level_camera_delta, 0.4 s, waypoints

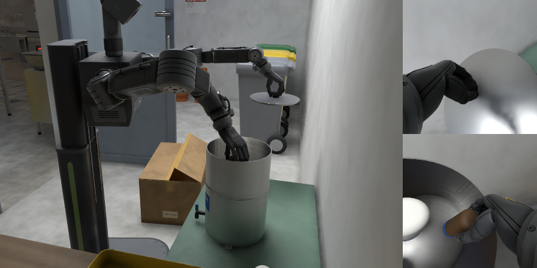R 118 478 1017, -1 100 3, 69 3 -72, 55, tips 13 5 105, 18 73 106, 3 73 105, -11 74 102, -23 75 91. L 339 385 1533, 0 100 0, -97 0 25, 18, tips 13 -24 104, 18 -55 105, 4 -53 105, -10 -49 102, -23 -51 92. Base. Camera 772, 0 35 94, 100 -1 0

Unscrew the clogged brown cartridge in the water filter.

R501499498497548499500t500500500i500500500m500500500r500500500 L499499501500500500485t502482494i499514496m500504498r500500500 B500500500
